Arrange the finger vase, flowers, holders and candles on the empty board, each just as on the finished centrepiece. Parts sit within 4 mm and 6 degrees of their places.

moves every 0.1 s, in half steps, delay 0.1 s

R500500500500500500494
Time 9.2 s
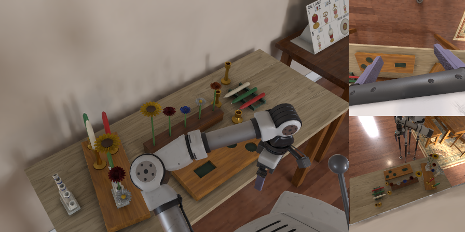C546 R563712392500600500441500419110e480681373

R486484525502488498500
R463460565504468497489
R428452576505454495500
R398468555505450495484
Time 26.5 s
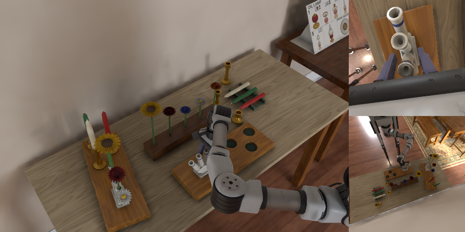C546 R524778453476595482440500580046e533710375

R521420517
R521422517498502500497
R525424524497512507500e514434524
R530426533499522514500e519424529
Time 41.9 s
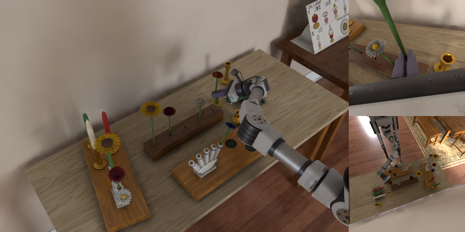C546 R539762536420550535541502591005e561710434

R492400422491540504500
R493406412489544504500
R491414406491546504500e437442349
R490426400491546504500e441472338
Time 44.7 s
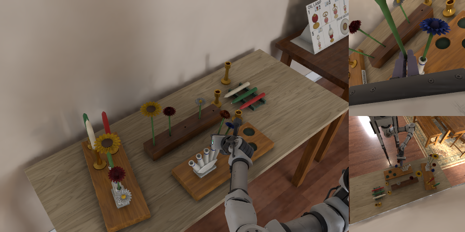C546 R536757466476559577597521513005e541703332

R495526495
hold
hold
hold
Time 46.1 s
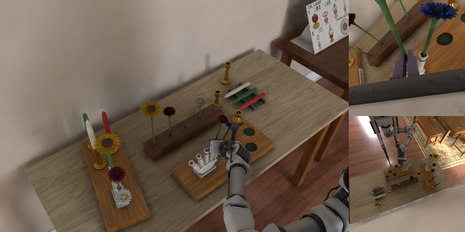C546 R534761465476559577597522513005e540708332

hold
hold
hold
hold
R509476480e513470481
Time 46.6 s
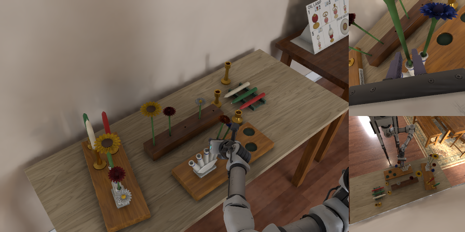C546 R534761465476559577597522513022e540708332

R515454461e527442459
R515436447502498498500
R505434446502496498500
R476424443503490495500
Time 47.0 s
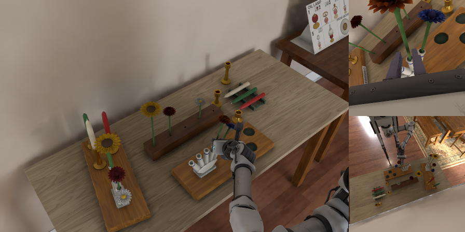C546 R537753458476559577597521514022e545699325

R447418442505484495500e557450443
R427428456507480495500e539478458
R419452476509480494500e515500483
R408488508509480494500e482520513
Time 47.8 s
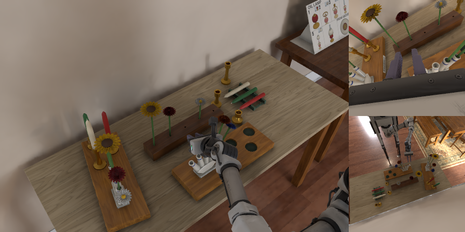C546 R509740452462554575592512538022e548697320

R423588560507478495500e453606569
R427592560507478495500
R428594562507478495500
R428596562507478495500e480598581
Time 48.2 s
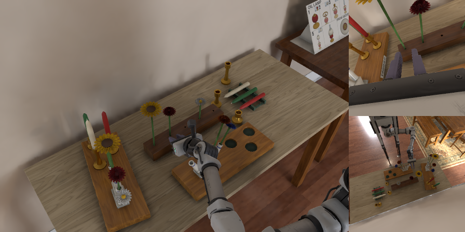C546 R492756464454552572586506551022e539717334

R433590557507480495500
R458560536
R484526515502494500500
hold
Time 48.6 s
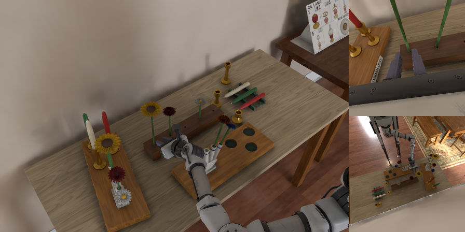C546 R480773475447551568579500562022e536733349

R502500502
hold
hold
R485512519
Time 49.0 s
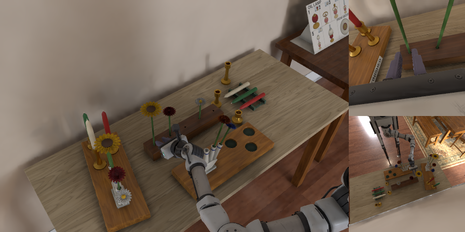C546 R480773475446551567578500562022e536734349

R470526538502502500500
R464534547
R465532543
R472524535e495500550
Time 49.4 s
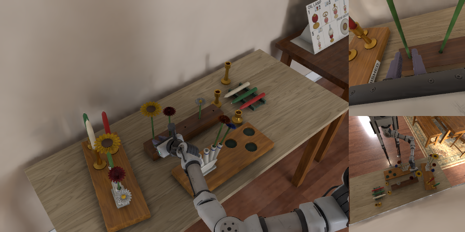C546 R475777481447550568579500562022e535736356

R479520528
R487512517
hold
hold
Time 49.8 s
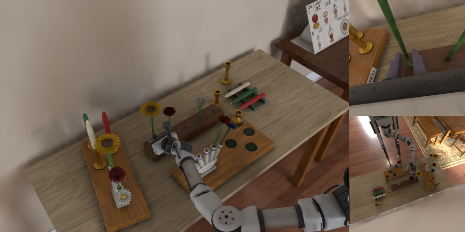C546 R470782487447550568579500562022e534737364

R500498500500500500497
R500500500
hold
hold
R500500500500500500497
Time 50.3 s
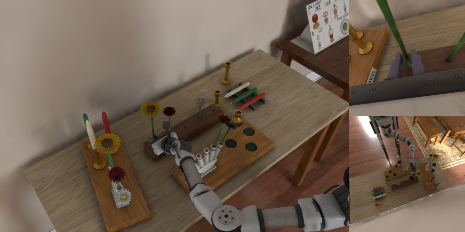C546 R470781487447550568579500562019e534737364

hold
R500500500500500500497
hold
R500500500500500500497
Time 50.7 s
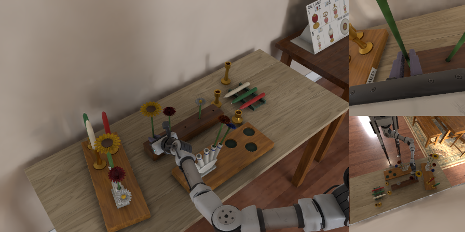C546 R470781487447550568579500562013e534737364

hold
R500500500500500500497
hold
hold
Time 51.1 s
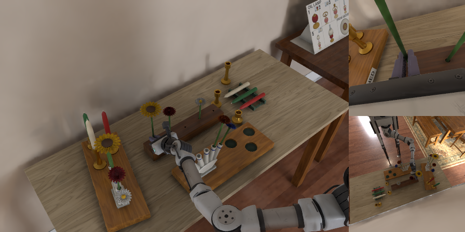C546 R470781487447550568579500562006e534737364

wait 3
R500468498
R500438498
R500418498
R506420497e492446491
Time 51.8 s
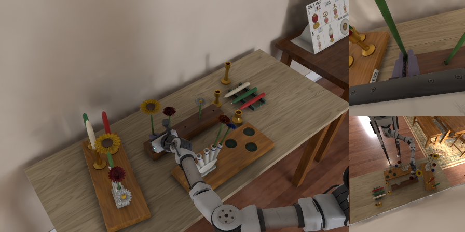C546 R470776487447550568579500562006e534733363

R533420482498504500500e496446466
R567420464498508500500e503446435
R593422449498512502500e509448415
R606422445498516502500e515448410
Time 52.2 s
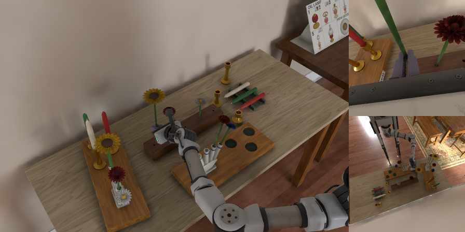C546 R476760483448551569580500560006e533723357

R610424442498516500500e521446415
R612424442498516500500e527440414
R613434441500516500500e532444419
R615448441500516500500
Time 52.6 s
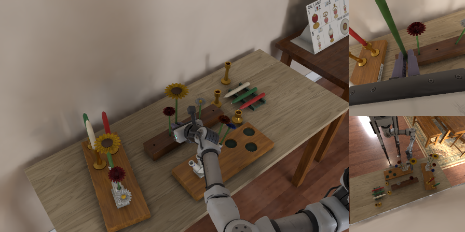C546 R498744472455551574586502551006e537712339

R622480442498516500500
R618508446498516500500e534500431
R579516466500512500500
R532508486
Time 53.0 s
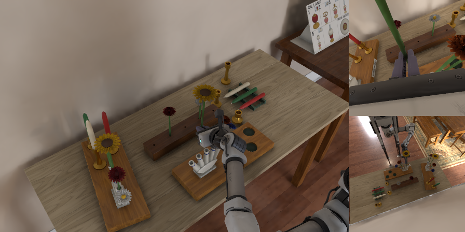C546 R521738460462551578591503542006e544707324

hold
hold
hold
R502510500498500500500
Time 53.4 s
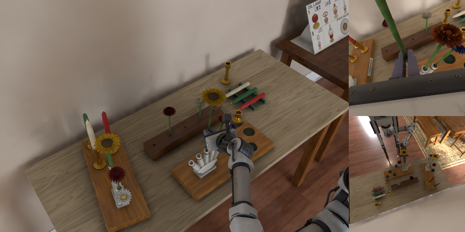C546 R525739458465551579592502540006e545708322

R500520502498500498500
R500530502
R498534500
R500544498
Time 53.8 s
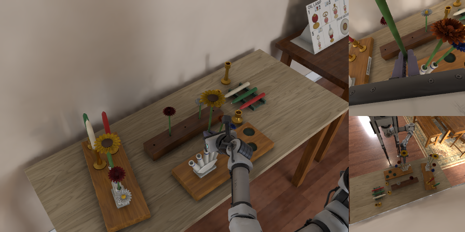C546 R525743459465552578592502540006e545710322

R500552498
R500556500e500544500
R500552500e500538502
R500544500
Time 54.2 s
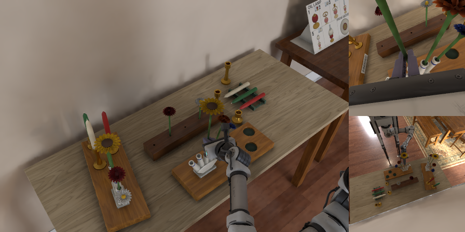C546 R525753458465552578592502540006e545719322

R500530500
R500516500
R500506500
hold
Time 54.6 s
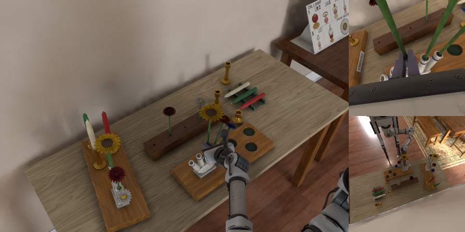C546 R525759458465552578592502540006e545724322

hold
R500500500500500500516
hold
hold
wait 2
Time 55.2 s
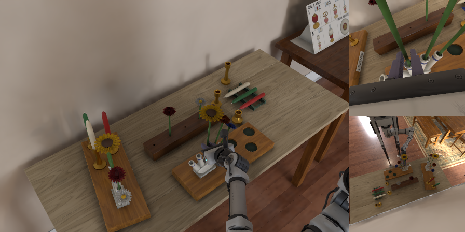C546 R525760458465552578592502540022e545724322

hold
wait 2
R510476478
R516454454500500502500
R509442435
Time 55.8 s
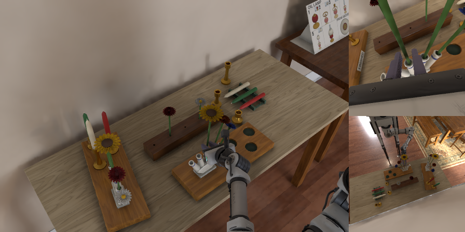C546 R527757456465552578592502540022e546723321

R490446433e550420436
R453460439e546412451
R419478453e532418474
R396506496502500498500e491456518
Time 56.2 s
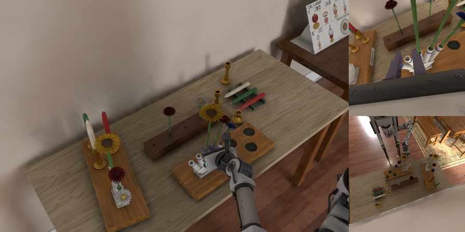C546 R519747442464551578592503540022e556705308

R389532540e453494557
R391548570e434512585
R394552578e435516593
R409552581502500500500e440526598
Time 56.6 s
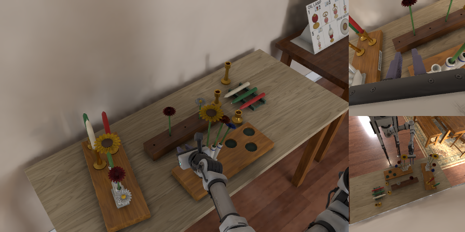C546 R499753450465551579592502540022e549704318

R430554588e446542599
R466558597e457568589
R501558608
R531558616
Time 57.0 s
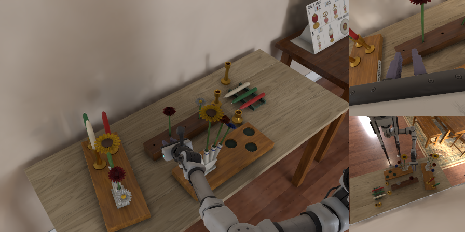C546 R488764468466550579592501539022e538711337

R544554612500498498500
R536540575e493564562
R516518532e499524527
hold
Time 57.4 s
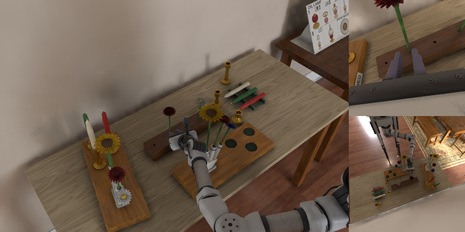C546 R494773487465551579592501540022e534728353

hold
hold
hold
R492512522
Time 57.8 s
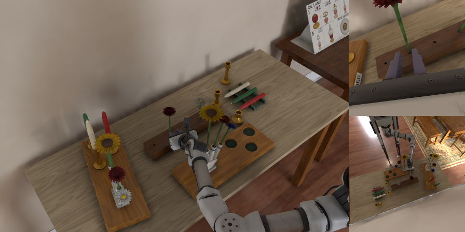C546 R494773487465551579592501540022e534728354

R483526544
R480536556502502500500
R479534553
R481528544
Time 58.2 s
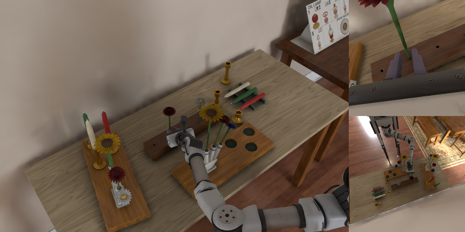C546 R491778495466550580592500539022e533731361

R486520535e499502543
R491512520
hold
hold
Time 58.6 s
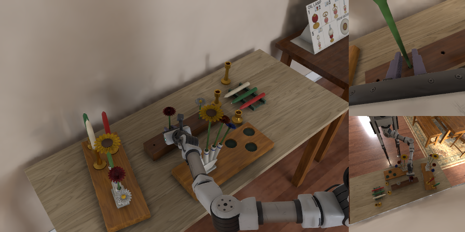C546 R488782501466550580592500539022e533732370

R500500498500500500497
hold
hold
hold
R500500500500500500497
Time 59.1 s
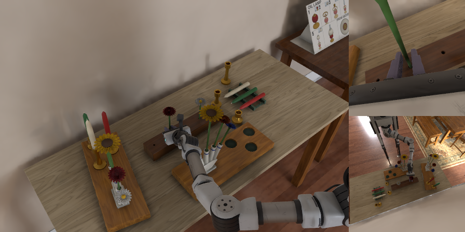C546 R488782501466550580592500539019e533732370

hold
R500500500500500500497
hold
R500500500500500500497
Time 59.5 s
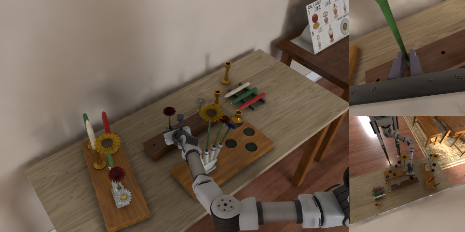C546 R488782501466550580592500539013e533732370

hold
R500500500500500500497
hold
hold
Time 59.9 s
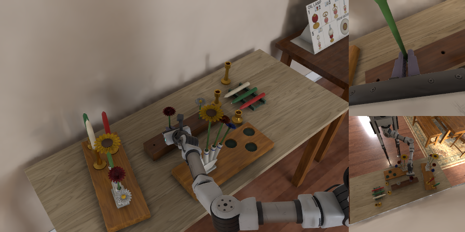C546 R488782501466550580592500539006e533732370

hold
hold
R500500500500500500497
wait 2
R500500500500500500507
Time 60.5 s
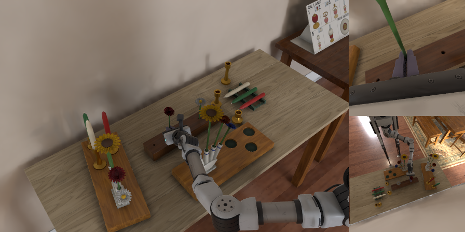C546 R488782501466550580592500539004e533732370

hold
hold
hold
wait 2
R500470500
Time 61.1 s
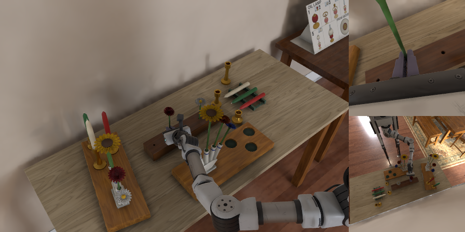C546 R488782501466550580592500539005e533732370

R500440500
R500422500498498500500
R499424496e495446495
R494430467502496498500e498446464
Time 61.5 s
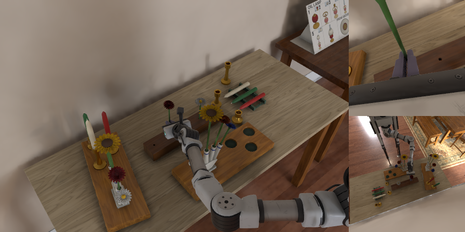C546 R488770501465551579592501540005e533726369

R488434431503492495500
R482440398505490491500
R481440383506488489500
R482444377506488489500
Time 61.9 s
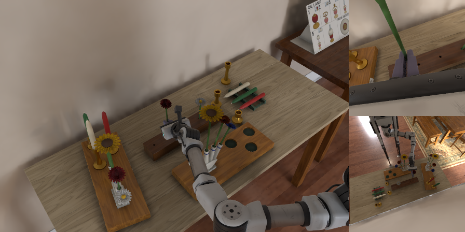C546 R486757486463550578589496545005e533717357

R489444380506488489500e532456393
R507452389506488489500
R532458403506488489500
R566468423506488489500
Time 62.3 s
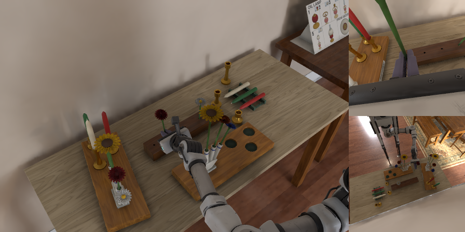C546 R485747462460549577584487553005e539709335

R593478439506488489500
R615486451506486489500e539524432
R617488459504488489500e535526443
R581492475503492493500e521522468
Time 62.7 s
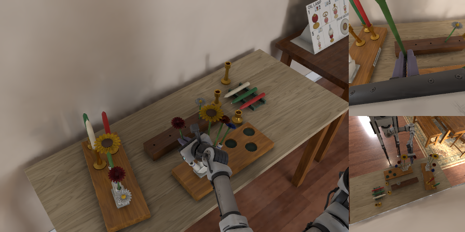C546 R504742450456549575578479559005e547712319

Re508512486
R504504501
hold
hold
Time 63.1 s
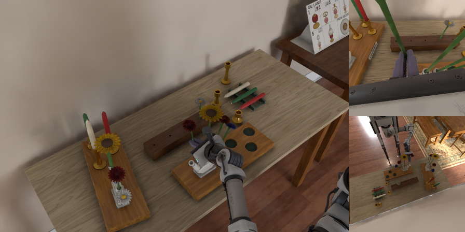C546 R511742448456550574576476561005e550715315

hold
R502508500
R504518501502502500500
R507528503
R507534505
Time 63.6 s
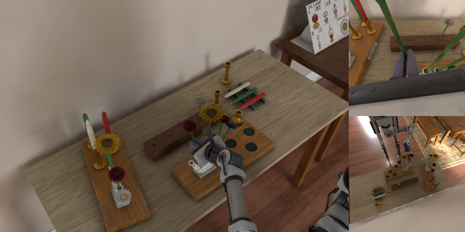C546 R512743448456550575576476560005e550717315

R509544506e497534509
R510550508e497536509
R512552508
R512552508
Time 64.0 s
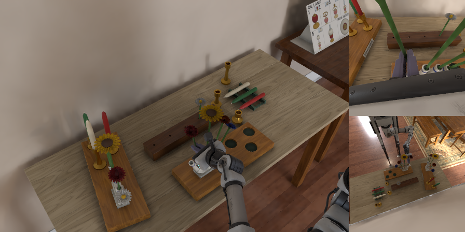C546 R514751449456549575576476560005e549724316

R509544506
R505530505
R502514502
hold
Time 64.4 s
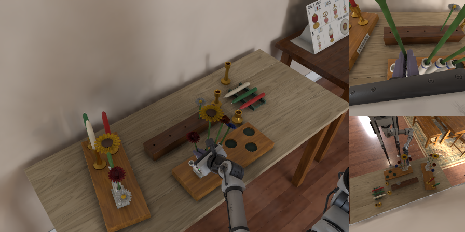C546 R516760451456549575576476560005e550732317

hold
R500500500
hold
R500500500500500500517
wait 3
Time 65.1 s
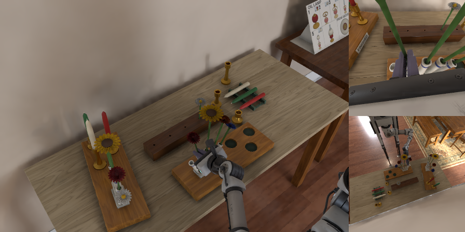C546 R516761451456549575576476560005e550733317

hold
hold
hold
hold
